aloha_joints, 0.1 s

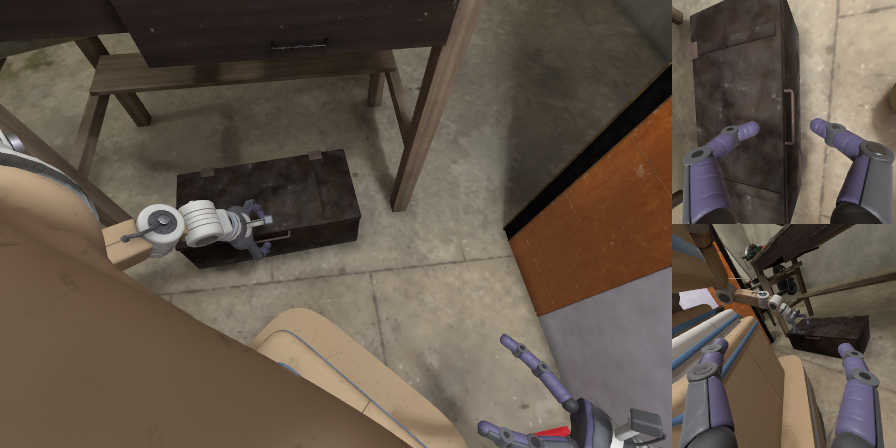R joints 26 43 -38 86 -62 42 117, 294 -126 480, -8 99 -7, 90 4 -43, 126, tips 0 -74 146, 0 74 147. L joints -12 25 0 92 -16 -33 77, 315 399 243, 47 1 -88, -60 -73 -33, 56, tips 0 37 138, 0 -35 138. Torso joints 136. Camera 144 39 979, 35 28 -89, 62 -78 0
[-0.212, 0.441, 0.005, 1.600, -0.283, -0.573, 1.342, 0.45, 0.000, 0.037, 0.138, 0.000, -0.035, 0.138, 0.460, 0.752, -0.662, 1.493, -1.084, 0.738, 2.036, 1.00, 0.000, -0.074, 0.146, 0.000, 0.074, 0.147, 0.136]

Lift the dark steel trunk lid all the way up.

[-0.152, 0.405, -0.067, 1.552, -0.169, -0.671, 1.259, 0.47, 0.000, 0.039, 0.138, 0.000, -0.038, 0.138, 0.460, 0.752, -0.662, 1.492, -1.084, 0.739, 2.035, 1.00, 0.000, -0.074, 0.146, 0.000, 0.074, 0.147, 0.136]
